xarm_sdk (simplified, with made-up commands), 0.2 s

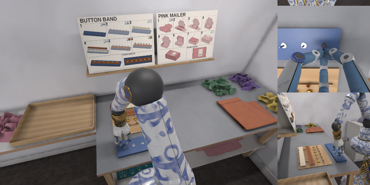R 405 117 61, -18 0 -98, 50 86 -9, 0, tips 0 -8 146, 6 3 146, -7 4 146. Base. Head -15 41. Camera 22 130 768, 73 -19 -66, -26 -97 0
arm.set_servo_cartesian([405.3, 116.9, 60.9, -174.6, -8.6, 149.2])
arm.set_gripper_position(0)
arm.move_thumb(0.0, -8.1, 145.7)
arm.move_index(6.0, 3.3, 145.9)
arm.move_middle(-6.7, 4.0, 145.9)
base.move(0.0, 0.0, 0.0)
head.move(-14.8, 41.4)

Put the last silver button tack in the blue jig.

arm.set_servo_cartesian([402.4, 117.2, 61.0, -174.4, -9.4, 149.2])
arm.move_thumb(0.0, -0.4, 141.6)
arm.move_index(-3.9, -2.0, 139.8)
arm.move_middle(3.4, -1.7, 139.6)
base.move(0.2, 0.0, 0.0)
